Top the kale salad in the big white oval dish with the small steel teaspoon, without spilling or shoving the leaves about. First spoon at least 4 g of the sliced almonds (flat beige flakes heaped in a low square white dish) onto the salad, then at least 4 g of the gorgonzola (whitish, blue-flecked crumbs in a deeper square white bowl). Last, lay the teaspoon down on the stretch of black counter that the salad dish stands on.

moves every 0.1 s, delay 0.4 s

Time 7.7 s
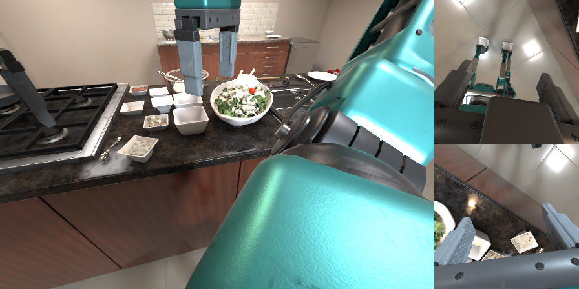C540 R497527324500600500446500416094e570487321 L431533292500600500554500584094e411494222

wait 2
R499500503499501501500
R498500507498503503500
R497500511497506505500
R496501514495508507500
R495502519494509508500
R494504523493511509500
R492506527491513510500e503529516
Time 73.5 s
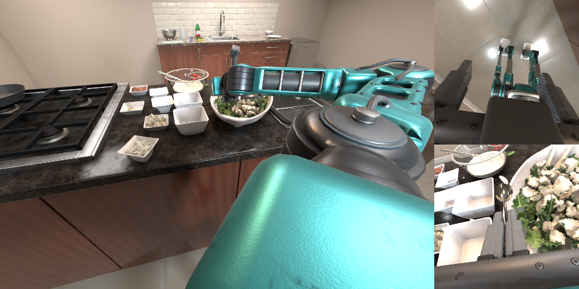C540 R503558397480544587598503521006e584531326 L405530236500600500554500584094e398497166

hold
hold
R495499495498499502500
R490498490496499504500
R484497484493498506500
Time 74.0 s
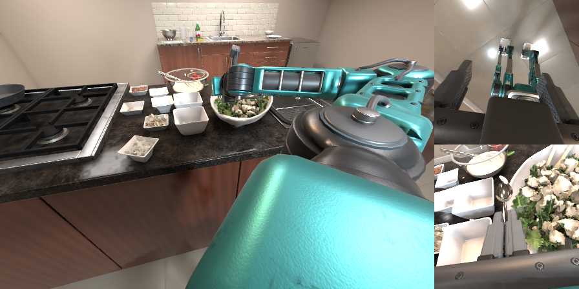C540 R503558397480544588598503520006e584531326 L405530236500600500554500584094e398497166

R479497479490497508500
R473500473487496510500
R468504469485496511500
R464508466483496512500
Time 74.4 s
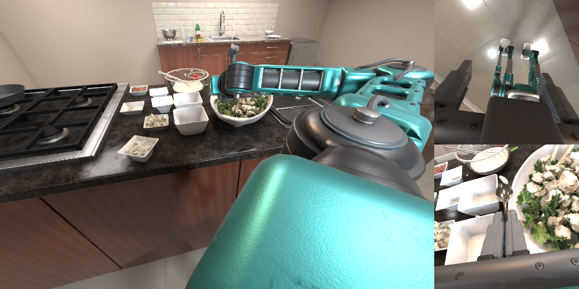C540 R499558393476548584597510522006e583531327 L405530236500600500554500584094e398497166

R462509464481497513500
R460510464481498512500
R460510464481499511500
R460511465480500510500
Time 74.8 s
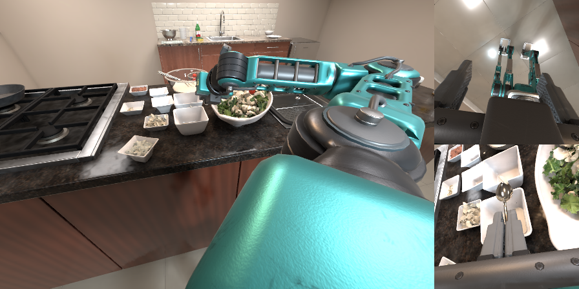C540 R485559380462560571592531522006e579531331 L405530236500600500554500584094e398497166

R460510466480501510500
R462510467482501509500
R464509469483502507500
R467508473484503506500
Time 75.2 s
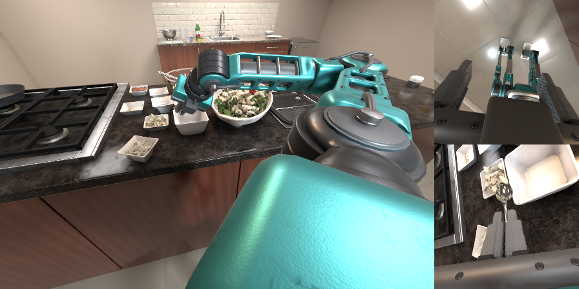C540 R467564365450570551584552511006e568530340 L405530236500600500554500584094e398497166

R469507476486503505500e472495511 Le500500500
R472505479487502504500
R476504481489502503500
R481505485491502502500
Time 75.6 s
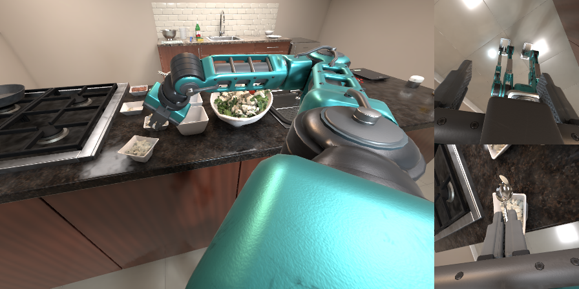C540 R451568352443575533578563493006e555529347 L405530236500600500554500584094e398497166

R487503489494502502500
R493501494497501501500
hold
hold
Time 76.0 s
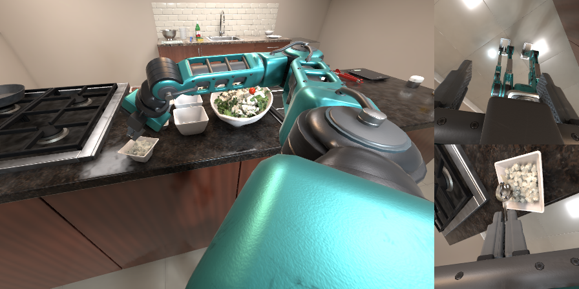C540 R440570344440577523574564479006e544528350 L405530236500600500554500584094e398497166

hold
hold
hold
R502505501
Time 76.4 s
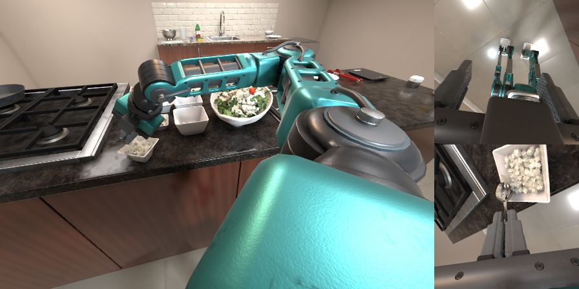C540 R438570342439577521573564477006e542528351 L405530236500600500554500584094e398497166

R503511502501499500500
R504514502501499499500
R504514503501499499500
R505514503501498498500
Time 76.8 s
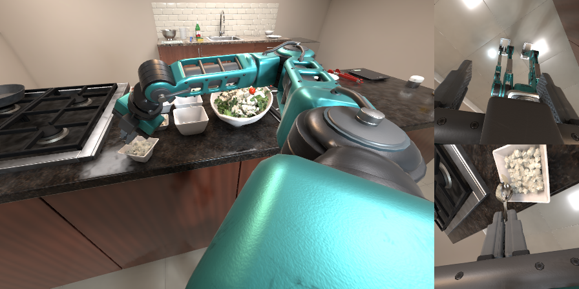C540 R438571342439577521573564477006e543528351 L405530236500600500554500584094e398497166

R506514504502496497500
R506512504505493494500
R506508504507491491500
R505505504509489490500
